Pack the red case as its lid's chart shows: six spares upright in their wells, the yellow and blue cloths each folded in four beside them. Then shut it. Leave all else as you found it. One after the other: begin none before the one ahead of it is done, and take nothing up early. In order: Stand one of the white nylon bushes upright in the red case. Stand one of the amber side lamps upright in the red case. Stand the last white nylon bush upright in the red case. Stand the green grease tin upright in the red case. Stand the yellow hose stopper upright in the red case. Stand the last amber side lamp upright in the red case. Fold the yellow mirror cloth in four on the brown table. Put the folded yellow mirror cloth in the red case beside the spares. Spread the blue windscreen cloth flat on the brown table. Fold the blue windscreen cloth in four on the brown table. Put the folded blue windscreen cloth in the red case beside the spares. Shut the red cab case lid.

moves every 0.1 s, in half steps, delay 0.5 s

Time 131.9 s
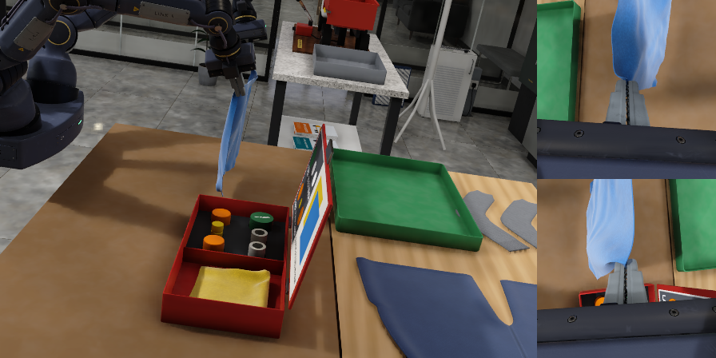C523 R497613626531584545595469494001e402556583 L502613691523584452405530507002e417565755

hold
hold
hold
hold
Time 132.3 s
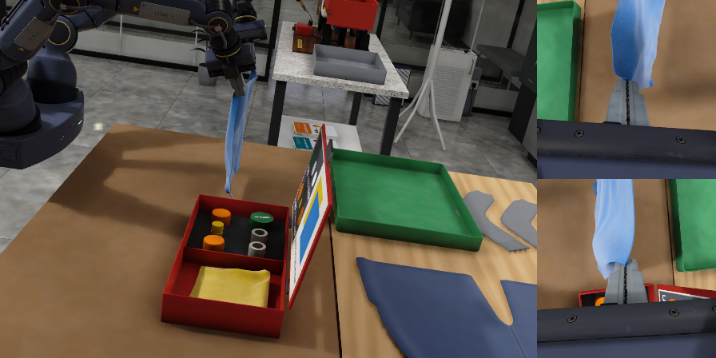C523 R497613626531584545595469494001e402556583 L502613691523584452405530507002e417565755

hold
hold
hold
hold
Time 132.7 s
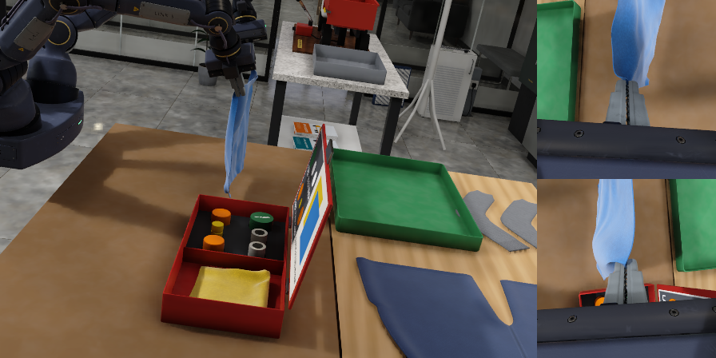C523 R497613626531584545595469494001e402556583 L502613691523584452405530507002e417565755

hold
hold
hold
hold
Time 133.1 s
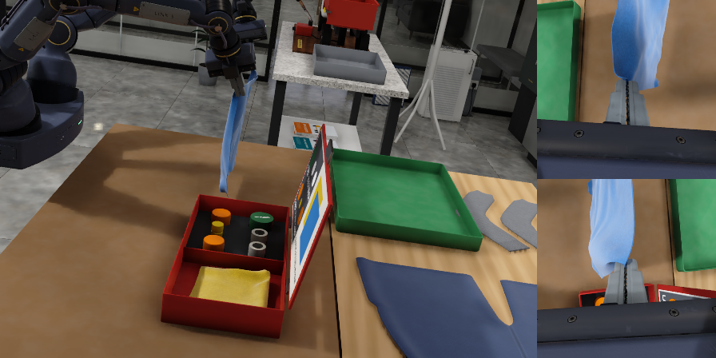C523 R497613626531584545595469494001e402556583 L502613691523584452405530507002e417565755

hold
hold
hold
hold
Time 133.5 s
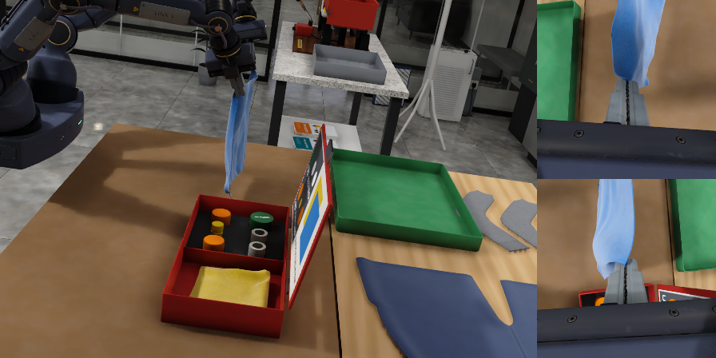C523 R497613626531584545595469494001e402556583 L502613691523584452405530507002e417565755

hold
hold
hold
hold
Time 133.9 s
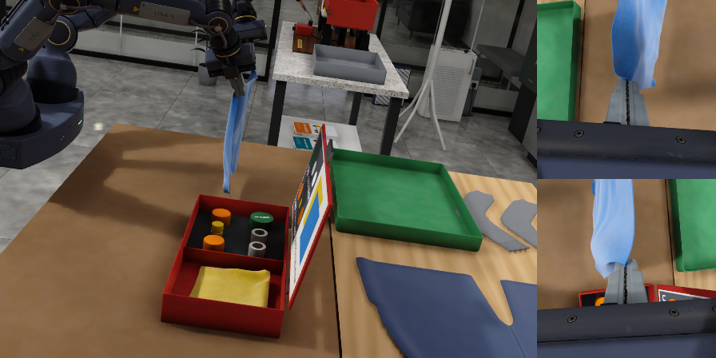C523 R497613626531584545595469494001e402556583 L502613691523584452405530507002e417565755

hold
hold
hold
hold
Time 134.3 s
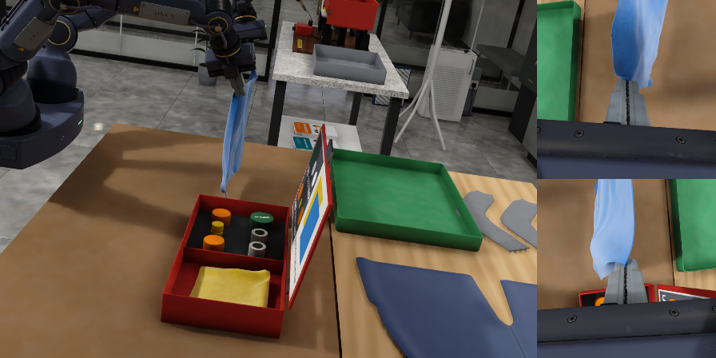C523 R497613626531584545595469494001e402556583 L502613691523584452405530507002e417565755

hold
R477518501489504502500 L477516501509496499500
R456538502479508504500 L454536503522494500500
R438552507472508504500 L437552506531492499500
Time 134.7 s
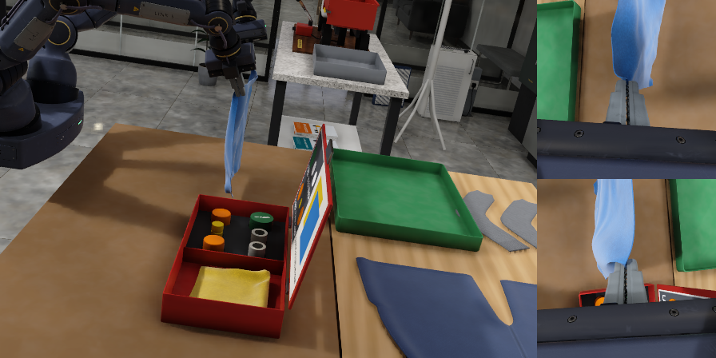C523 R497613626531584545595469494001e402556583 L502613691523584452405530507002e417565755

R432560506468510506500 L429560505532490501500
R429566505470510505500 L427566505529490500500
R429570505476508504500 L427570505523492499500e478474488
R427574505486504500500 L426574503515496497500e481482496
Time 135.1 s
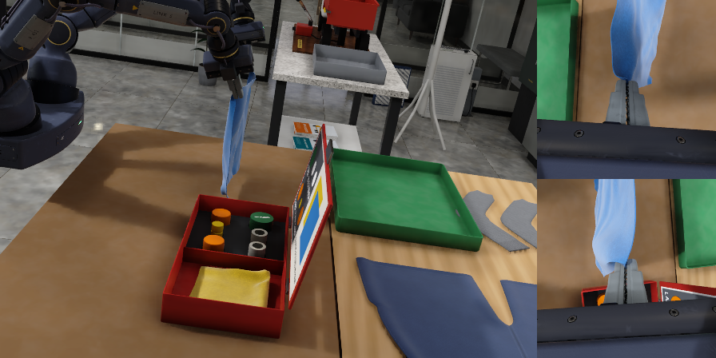C523 R494616626530586540595470493001e401555583 L499616691524586456405530507002e416564755

R428576507491502497500 L428576504508498497500e483486499
R428580507495502496500 L428578504505498497500e488488496
R428582507495502496500 L428580504504498495500e493490490
R428582504495502496500 L428582504504500495500e501492483
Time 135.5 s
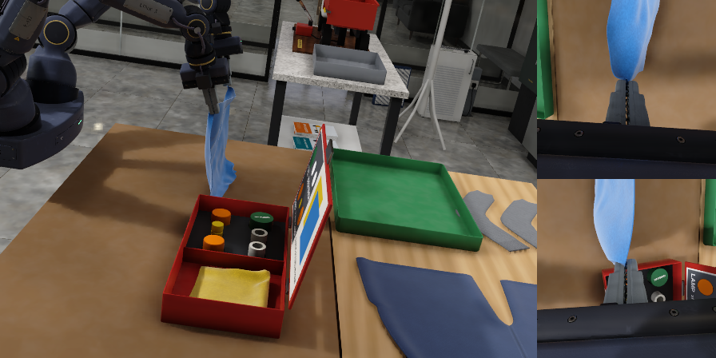C523 R480629628529594519596471493001e395547589 L484629692527594477404529506002e409555753

R431578504495502496500 L431580504504500495500e510494472
R440570503496502498500 L440568503504498495500e514496467
R448560505496500498500 L449558502504498495500
R454552503498500497500 L456550502
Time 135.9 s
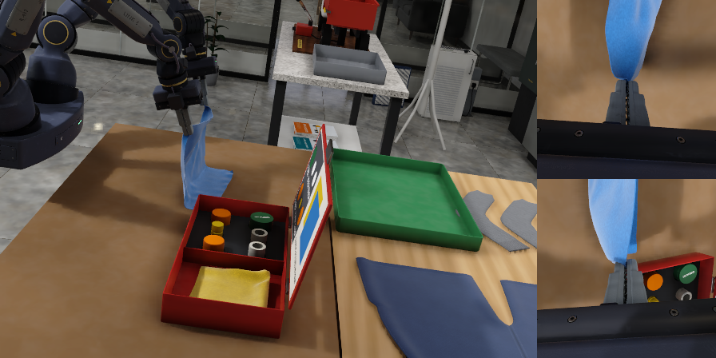C523 R465646629532594512595469493001e391544592 L469646693530594484405531506002e405552752

R457548504 L459546503503500498500
R457544504497502499500 L460544505
R463538502496502498500 L464540504503498498500
R465540501495502496500 L462544504
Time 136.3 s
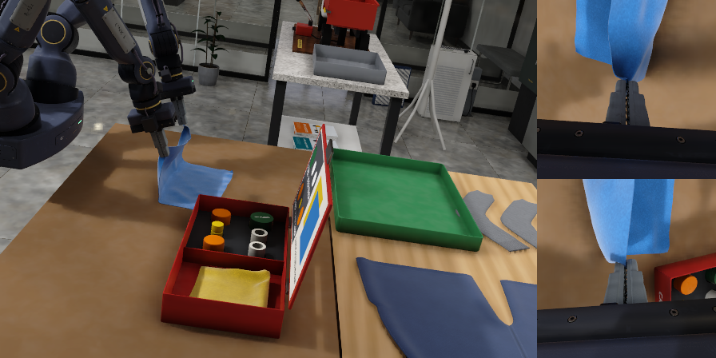C523 R452663630534594509594466493001e394543600 L456662694534593486406535506002e406550746

R452552500497502495500 L450554504502498496500
R437566503497502495500 L436566504503500493500
R439558502497500492500 L441558501499500491500
R449546502 L450544500497500492500
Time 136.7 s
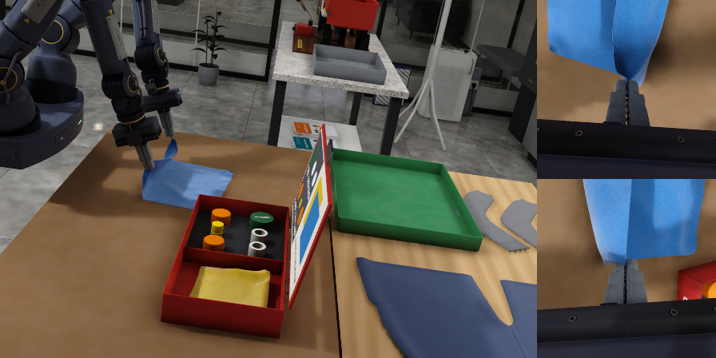C523 R443673631535593508594465493001e398543625 L448672695535593488407536507002e411551741

R471524500499500496500 L470522498
R489508498 L489506498
hold
hold
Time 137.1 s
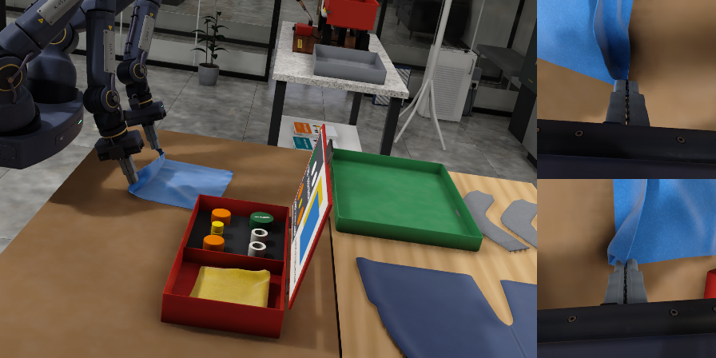C523 R432685632538592505592462493001e401557657 L437685696538592490408538507002e421563743

hold
hold
hold
L498498497
